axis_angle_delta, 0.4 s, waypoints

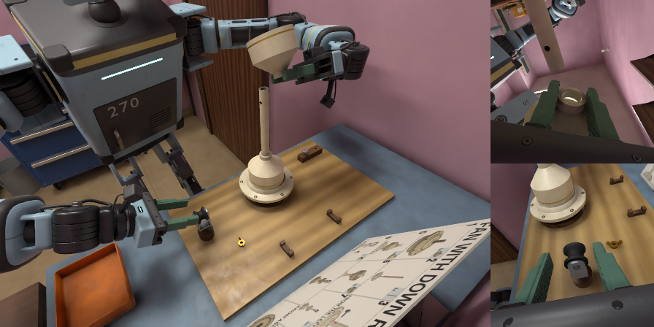R 486 -107 130, 16 87 -47, 98 -18 0, 50. L 521 177 357, -24 -97 8, 87 -17 47, 32. Base. Camera 854 -229 575, -58 48 -66, 69 72 -7

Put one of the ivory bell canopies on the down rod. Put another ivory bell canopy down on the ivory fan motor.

right position: 0.0 0.0 0.0
left position: -1.9 -3.1 0.2; rotation: 0.21 0.91 -0.36 26.5; gripper: 0.0
base: 0.0 0.0 0.0
